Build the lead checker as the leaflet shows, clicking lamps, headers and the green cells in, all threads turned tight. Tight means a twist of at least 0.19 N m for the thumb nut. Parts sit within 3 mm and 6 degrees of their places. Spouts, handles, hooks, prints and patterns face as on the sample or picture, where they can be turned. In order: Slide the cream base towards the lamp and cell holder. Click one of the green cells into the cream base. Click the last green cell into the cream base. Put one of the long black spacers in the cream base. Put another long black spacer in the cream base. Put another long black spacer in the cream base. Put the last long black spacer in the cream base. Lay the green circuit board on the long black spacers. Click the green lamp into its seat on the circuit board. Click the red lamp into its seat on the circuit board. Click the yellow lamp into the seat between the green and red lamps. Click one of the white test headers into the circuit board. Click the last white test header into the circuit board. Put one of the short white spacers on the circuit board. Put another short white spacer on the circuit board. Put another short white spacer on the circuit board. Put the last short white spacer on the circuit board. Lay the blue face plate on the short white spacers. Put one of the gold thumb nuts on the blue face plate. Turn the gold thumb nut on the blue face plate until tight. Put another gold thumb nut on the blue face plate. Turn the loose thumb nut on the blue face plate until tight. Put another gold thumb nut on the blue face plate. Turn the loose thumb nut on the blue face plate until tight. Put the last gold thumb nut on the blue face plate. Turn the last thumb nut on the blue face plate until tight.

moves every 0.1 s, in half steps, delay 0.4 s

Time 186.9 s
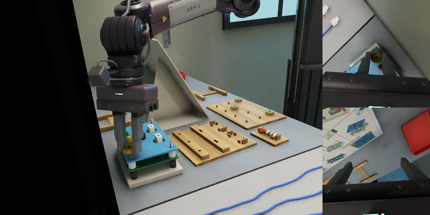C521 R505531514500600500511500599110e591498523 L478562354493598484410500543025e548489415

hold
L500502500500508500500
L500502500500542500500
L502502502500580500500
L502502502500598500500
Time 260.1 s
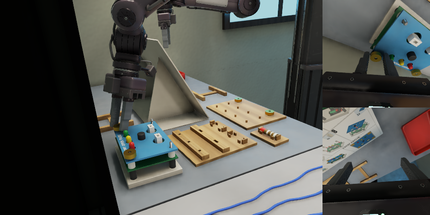C521 R504531514500600500511500599110e591498523 L467564386478594474577500437031e545466372

hold
hold
hold
hold
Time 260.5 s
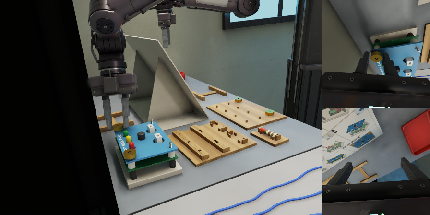C521 R504532514500600500511500599110e591498523 L467564386501594466600500502031e536471388

hold
L500496498500548500500
L500496498500596500500
L502496498500612502500
L502496500500612500500
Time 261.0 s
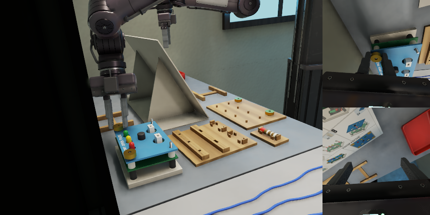C521 R504531514500600500511500599110e591498523 L467564386501594466600500503024e536471388

L504496500500612498500
L504496500500614500500
L504496500500614500500
L504496500498614500500
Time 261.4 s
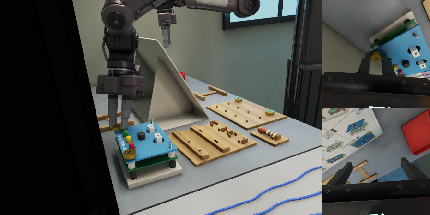C521 R505531514500600500511500599110e591498523 L467564386482594471586500449023e543468375

L504498500498614500500
L504498500500614500500
L504498500500614500500
L504496500500606500510
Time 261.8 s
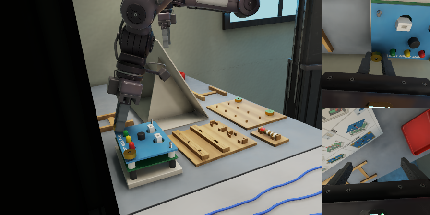C521 R504531514500600500511500599110e591498523 L467564386467594494518500402023e549458363

L504496498500566500508
hold
L504496498498504502500
hold
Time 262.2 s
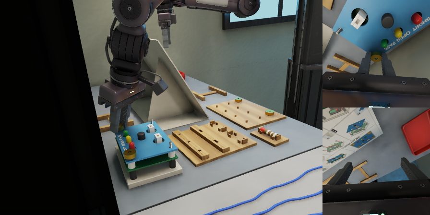C521 R505531514500600500511500599110e591498523 L467564386474594522437500422023e546454363

L504496502500500500500
L502498504500492500500
L500500504500452500500
L502500502500410500500
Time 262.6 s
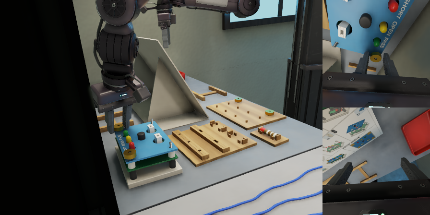C521 R504531514500600500511500599110e591498523 L467564386481594528417500444033e542453366

L504496502500392500500
L504494502500388500500
L502496502500388502500
L502500502500388502500e486526523
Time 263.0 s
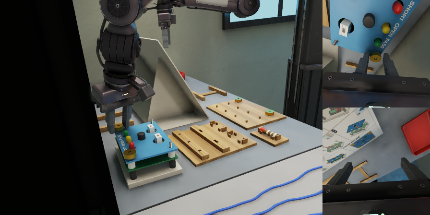C521 R504532514500600500511500599110e591498523 L467564386477594525427500432031e544454364

L500500502498386500500
L500496502498386500500
L504498500500388500500
L504498500500388500500
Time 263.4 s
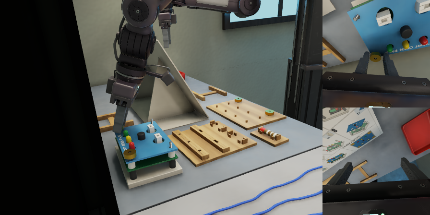C521 R505531514500600500511500599110e591498523 L467564386466594499502500400031e550457362

L502496500498388500500
L502496502498394500469
L506500504500434500500
L506500504500478500500
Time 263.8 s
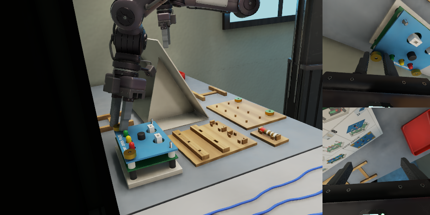C521 R504532514500600500511500599110e591498523 L467564386478594474577500436031e544465372

hold
hold
hold
L502496500500508500500
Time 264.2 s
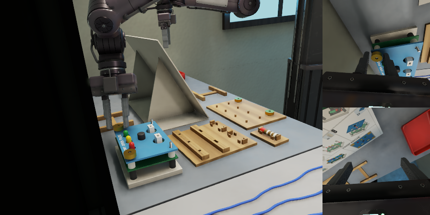C521 R504532514500600500511500599110e591498523 L467564386501594466600500502031e535470388

L502494500500548500500
L502494500500590500500
L502494500500610500500
L502496500500614500500
